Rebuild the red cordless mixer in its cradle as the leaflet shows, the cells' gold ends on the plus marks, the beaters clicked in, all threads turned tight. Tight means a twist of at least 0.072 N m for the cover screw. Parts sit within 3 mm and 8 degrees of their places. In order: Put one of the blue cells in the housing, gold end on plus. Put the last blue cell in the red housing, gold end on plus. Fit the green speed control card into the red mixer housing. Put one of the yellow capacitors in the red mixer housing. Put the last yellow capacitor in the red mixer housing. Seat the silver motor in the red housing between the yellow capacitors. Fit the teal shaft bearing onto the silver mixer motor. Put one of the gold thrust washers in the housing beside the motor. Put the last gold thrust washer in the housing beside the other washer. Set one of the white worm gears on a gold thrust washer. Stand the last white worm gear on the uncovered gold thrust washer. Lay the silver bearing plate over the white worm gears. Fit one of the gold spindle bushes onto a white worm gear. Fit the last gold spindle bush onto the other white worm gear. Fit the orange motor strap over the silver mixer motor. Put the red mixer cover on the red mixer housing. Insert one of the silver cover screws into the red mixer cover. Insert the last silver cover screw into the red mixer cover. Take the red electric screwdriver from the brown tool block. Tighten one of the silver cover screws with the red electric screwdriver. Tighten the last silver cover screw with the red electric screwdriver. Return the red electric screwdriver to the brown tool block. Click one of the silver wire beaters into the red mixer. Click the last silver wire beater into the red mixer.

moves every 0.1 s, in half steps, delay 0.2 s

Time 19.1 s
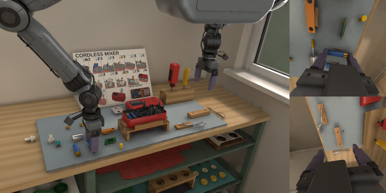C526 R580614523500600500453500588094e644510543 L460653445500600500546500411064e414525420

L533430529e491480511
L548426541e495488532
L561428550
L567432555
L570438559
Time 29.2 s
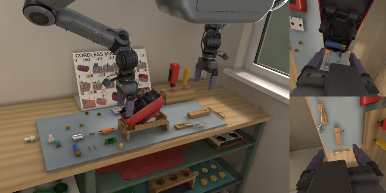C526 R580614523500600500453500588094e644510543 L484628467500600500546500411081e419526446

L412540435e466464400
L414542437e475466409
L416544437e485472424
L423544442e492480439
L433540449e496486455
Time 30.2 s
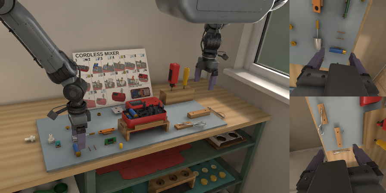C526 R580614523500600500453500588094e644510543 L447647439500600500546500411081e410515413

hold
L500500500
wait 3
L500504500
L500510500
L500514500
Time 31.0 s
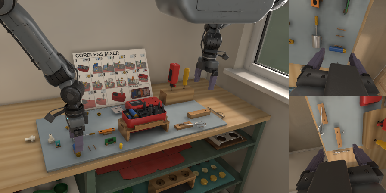C526 R580614523500600500453500588094e644510543 L446649438500600500546500411081e410515413

L498514500
L500514500
L500514500
L500514500
L500512500
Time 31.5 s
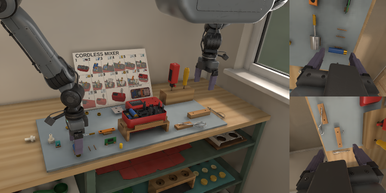C526 R580614523500600500453500588094e644510543 L446652438500600500546500411081e411518415

L500510500
L500506500500500500474
hold
hold
hold
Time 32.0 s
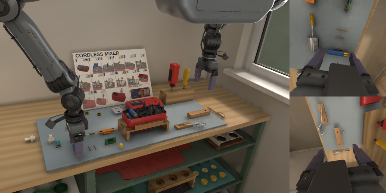C526 R580614523500600500453500588094e644510543 L446655438500600500546500411081e412520416

hold
hold
L500498500
L500486500
L500474500500502500500
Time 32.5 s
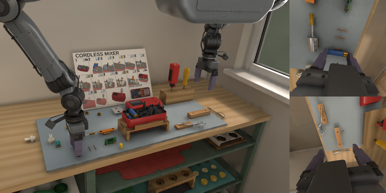C526 R580614523500600500453500588094e644510543 L446655438500600500546500411064e412520416

L504466502500514500500
L510464505500530500500e494480481
L517460514500548500500
L524456518500560500500
L531456527500566500500
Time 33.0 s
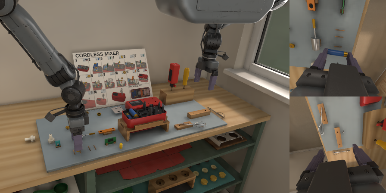C526 R580614523500600500453500588094e644510543 L448647439500600500531500405064e410514412

L536460526500568500500
L537462528500568500500
L537464530500566500500
L539466532500566500500e500500544
L541468530500568500500e501500552
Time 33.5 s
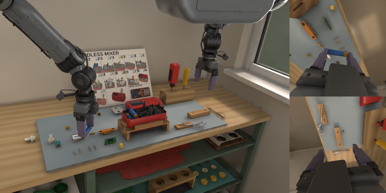C526 R580614523500600500453500588094e644510543 L457635446500600500468500405064e409512417

L541470532500568500500e503504551
L541472532500568500500e508514541
L541474532500568500500e510516545
L543476530500568500500
L541476534500568500500
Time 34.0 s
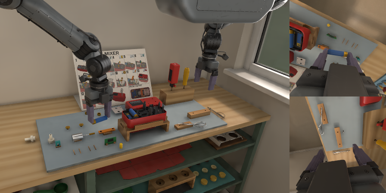C526 R580614523500600500453500588094e644510543 L468627455500600500417500444064e410514430

L541478532500568500500
L541480532500568500500
L541482532500568500500
L541486532500568500500e531498577
L541488530500570500500
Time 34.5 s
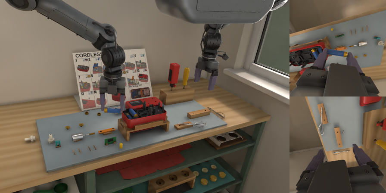C526 R580614523500600500453500588094e644510543 L480621464500600501400500508064e415516449

L539492530500570500500
L535498528498570500500
L532504525500566500500
L526510521500558500500
L517518512500546500500
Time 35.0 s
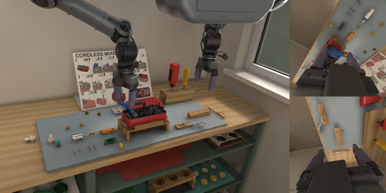C526 R580614523500600500453500588094e644510543 L490619472500600500427500568064e424516466

L509520507500534500500
L504520502500518500500
L502518500
L500512500
hold
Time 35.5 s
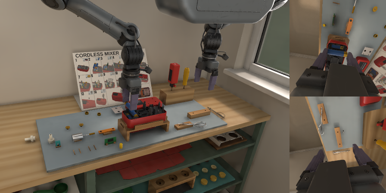C526 R580614523500600500453500588094e644510543 L494624474500600500453500588064e428518470

L500500500500500500500
L500498500
hold
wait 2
L498504500
L498508498500502500500
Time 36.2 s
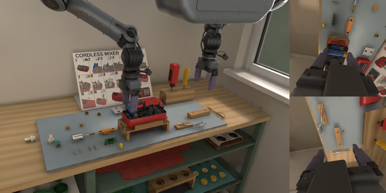C526 R580614523500600500453500588094e644510543 L494624475500600500453500588064e428518470

L500512498
L500512500
L500508500
L500506500
L500506500
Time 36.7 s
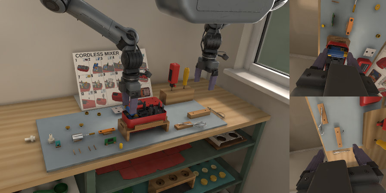C526 R580614523500600500453500588094e644510543 L494627474500600500454500589064e428519469

L500506500
L498506500
L500506500
L500504498
L500504498
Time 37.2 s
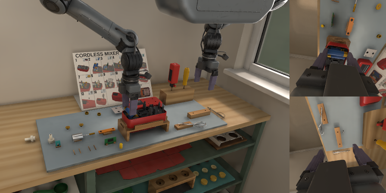C526 R580614523500600500453500588094e644510543 L493629474500600500454500589064e429520469

hold
L500502500
hold
hold
L500504500
L500508500
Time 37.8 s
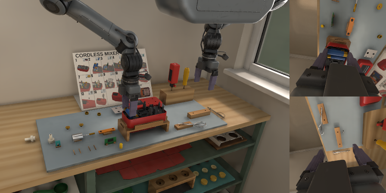C526 R580614523500600500453500588094e644510543 L493630474500600500454500589064e429521469

L500508500
L500508500
L500506502
L500504500500500500510
L500504500500500500506
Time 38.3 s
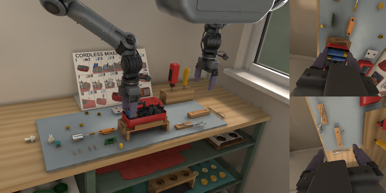C526 R580614523500600500453500588094e644510543 L493631474500600500454500589064e429522469

hold
hold
hold
hold
L500502502
L500492502500498500500e499492506
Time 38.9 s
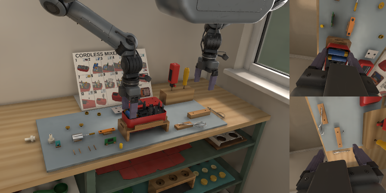C526 R580614523500600500453500588094e644510543 L494631474500600500454500589069e429522469

L498480500500492500460e495484506
L496472498500478500460e490488495
L497472494498460500460
L493476489498444500500
L489480487500432500463
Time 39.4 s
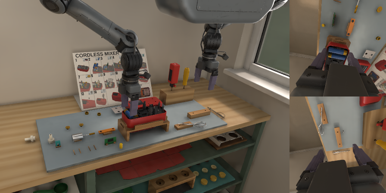C526 R580614523500600500453500588094e644510543 L493627474500600500443500582068e427520468

L487488485500426500500
L486496482500426500500
L486500482500424500500
L484502480500424500500e485506464
L484504482500426500500
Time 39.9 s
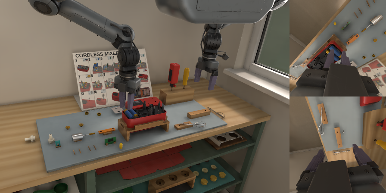C526 R580614523500600500453500588094e644510543 L490623470500600500404500529024e422522458

L484508482500426500500
L486510481500424500500
L486512481500424500500
L484514480500426500500
L484516480500426502500
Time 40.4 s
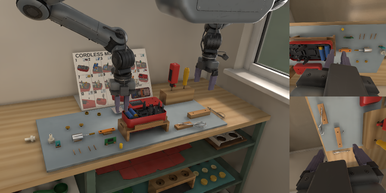C526 R580614523500600500453500588094e644510543 L486625465501600500409501458024e418524446

L484518482500426500500e493504465
L486520482500426500500
L484522482500426500500
L486526481500428500500
L486528482500428500500
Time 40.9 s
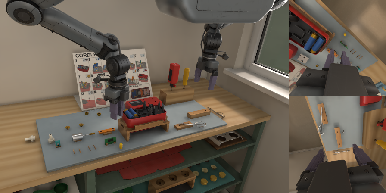C526 R580614523500600500453500588094e644510543 L481630459500600500459500409024e416526435

L487530485500430500500
L489532487500434500500
L491532489500442500500
L493528491500456500500e503508486
L496524496502466500500e505508494
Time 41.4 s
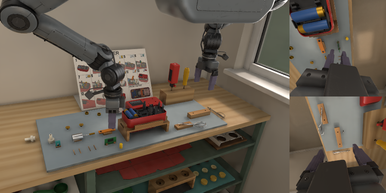C526 R580614523500600500453500588094e644510543 L478638455500600500524500403024e417530426

L498520500502478500500
L500512498500488500500
L500506500500494500500
L500502500
hold
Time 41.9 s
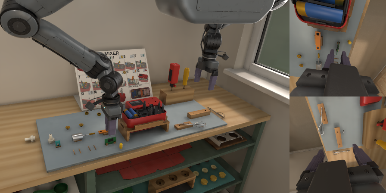C526 R580614523500600500453500588094e644510543 L477644454500600500547500411024e418532425

hold
hold
L500506500
L500514500
L500520500
L500522500
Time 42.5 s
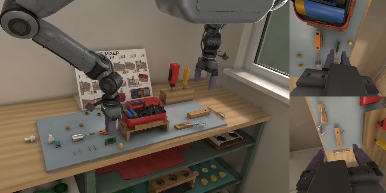C526 R580614523500600500453500588094e644510543 L477645454500600500547500412024e418532425

L502522500
L500520500500498500500
L500518500
L500516500
L502512500
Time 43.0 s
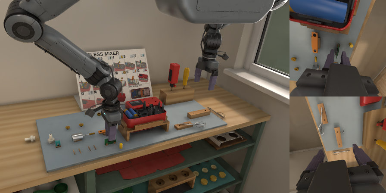C526 R580614523500600500453500588094e644510543 L477651454500600500547500412024e420535426

L500510500500500500476
hold
hold
hold
hold
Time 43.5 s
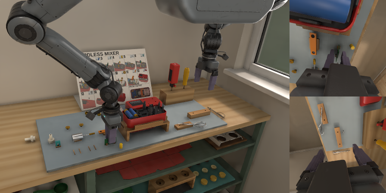C526 R580614523500600500453500588094e644510543 L477653454500600500547500412013e421536426

hold
L500498500
L500486500
L500470500500502500500
L502452502500510500500
L505438509500520500500
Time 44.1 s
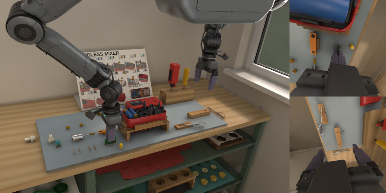C526 R580614523500600500453500588094e644510543 L477651454500600500547500412005e420534425

L513428515500532500500e486474521
L524424522498544500500
L529428529498554500500
L535436534500558500500
L539444536500560502500
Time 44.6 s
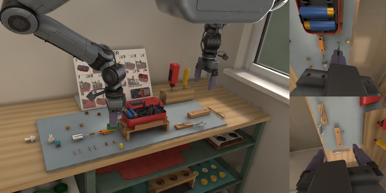C526 R580614523500600500453500588094e644510543 L481632458500600500520500402005e417529431

L540452540500562502500
L540460542498564500500e530498587
L542466540498564500500e533484598
L544474541500564500500e537466610
L542484540500566500500e540464602
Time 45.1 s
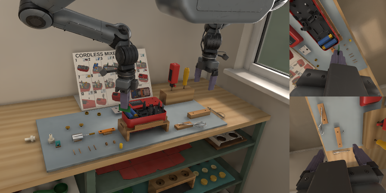C526 R580614523500600500453500588094e644510543 L491619469500600500461500408005e423527454

L536498538500562500500e539478574
L531510529500556500500e536496546
L522522520500544500500
L513530511500532500500
L506526505500516500500
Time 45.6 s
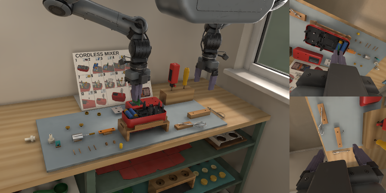C526 R580614523500600500453500588094e644510543 L501617478500600500417500444005e433523472

L502520502
L500512500
hold
hold
hold
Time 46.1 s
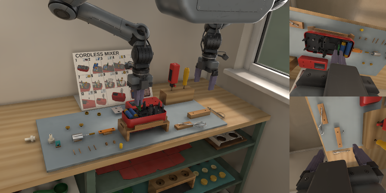C526 R580614523500600500453500588094e644510543 L503623479500600500412500453005e434525472

hold
L500500500500502500500
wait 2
L500504500
L500510500
L500514500
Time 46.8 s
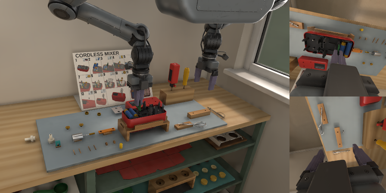C526 R580614523500600500453500588094e644510543 L503623479500600500411500454005e434526472

L500514500
L500510500
L500508500
L500506500
L500506500
